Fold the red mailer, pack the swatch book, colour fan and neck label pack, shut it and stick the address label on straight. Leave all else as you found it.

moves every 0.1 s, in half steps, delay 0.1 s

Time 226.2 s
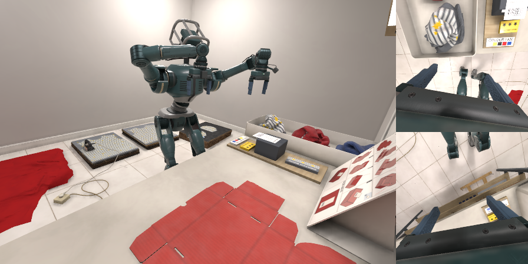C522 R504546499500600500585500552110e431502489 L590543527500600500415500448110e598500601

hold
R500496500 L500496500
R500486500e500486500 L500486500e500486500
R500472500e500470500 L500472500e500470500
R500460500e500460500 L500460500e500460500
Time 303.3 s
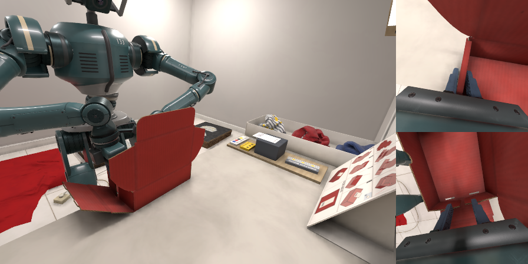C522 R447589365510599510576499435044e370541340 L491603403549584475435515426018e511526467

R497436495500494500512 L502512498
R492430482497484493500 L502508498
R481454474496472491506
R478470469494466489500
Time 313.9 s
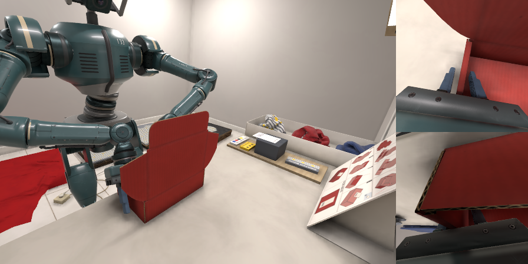C522 R463603351531583454566517573036e381542343 L504602394549583474433516427036e512523465

R499482504 L498482502
R496458507498500500504 L495458503498500498504
R494442507 L493444505
R491440506502500500505 L492440509500500502506
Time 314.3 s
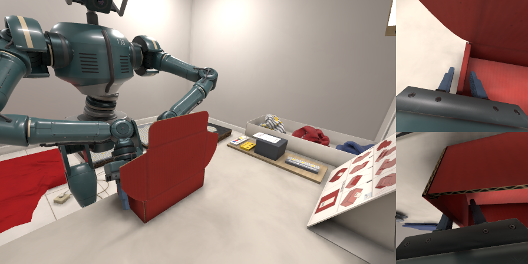C522 R463599352530583453566517573040e381540342 L503598394550583474434517427039e512520466

R474436509516502501500 L489434524501498515500
R455432511528502502503 L487430542500498529503
R447438507535506501500 L494432558500496531500
R453448500535512501500 L510440568501492527503
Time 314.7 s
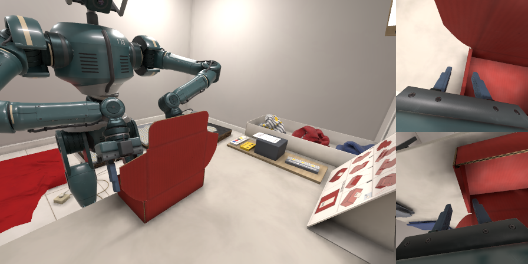C522 R457584354529588462567510574048e376534337 L501583400541588474433510427048e516512474

R460464494533518501500 L531456574502488521500
R467478491528522502500 L549472578501486515500
R470484488526524501500 L556480581502486509500
R470486486527526499503 L561484580503484505504
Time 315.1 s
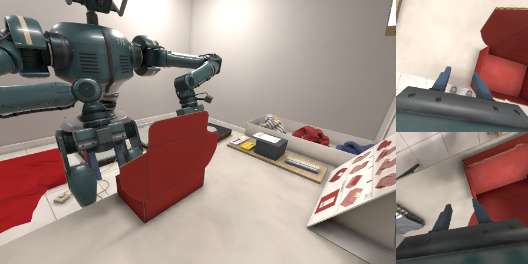C522 R448576353525595480575494565048e365529334 L507573416528593477438500422051e518505496

R471488484527528499500 L561486578501484504500
R471490484524526501500 L563488579501484504500
R473490484524526501500 L565488579501484504500
R473490482524526501500 L563488579504484503504
